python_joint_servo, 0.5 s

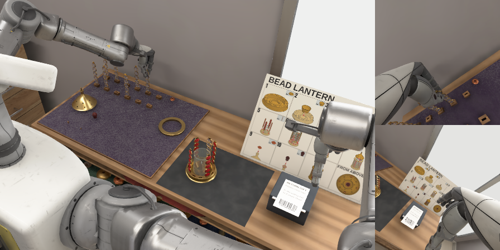R joints 62 121 -61 109 -71 51 -172, 474 -500 322, -1 0 -100, 100 0 -1, 104, tips 9 -10 133, 25 112 135, 6 113 135, -11 113 131. L joints 95 50 -115 83 68 -34 72, 822 246 117, 0 0 -100, -100 1 0, 0, tips 17 -40 135, 18 -59 136, 7 -47 80, -11 -43 71. Torso joints 680. Base. Camera -176 -509 939, 65 37 -67, 50 -86 2
right.servo_j([1.080, 2.118, -1.062, 1.897, -1.235, 0.891, -3.008])
right.gripper.move(0.104)
right.move_thumb(0.009, -0.010, 0.133)
right.move_index(0.025, 0.112, 0.135)
right.move_middle(0.006, 0.113, 0.135)
right.move_ring(-0.011, 0.113, 0.131)
left.servo_j([1.654, 0.880, -2.010, 1.441, 1.184, -0.594, 1.254])
left.gripper.move(0.000)
left.move_thumb(0.017, -0.040, 0.135)
left.move_index(0.018, -0.059, 0.136)
left.move_middle(0.007, -0.047, 0.080)
left.move_ring(-0.011, -0.043, 0.071)
torso.move(0.680)
base.move(0.000, 0.000, 0.000)

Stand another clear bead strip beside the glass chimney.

right.servo_j([1.081, 2.119, -1.061, 1.897, -1.233, 0.893, -3.009])
right.move_middle(0.007, 0.113, 0.135)
left.servo_j([1.674, 0.886, -2.012, 1.449, 1.208, -0.602, 1.238])
left.move_thumb(0.020, -0.066, 0.124)
left.move_index(0.023, -0.034, 0.123)
left.move_middle(0.007, -0.047, 0.073)
left.move_ring(-0.011, -0.044, 0.065)
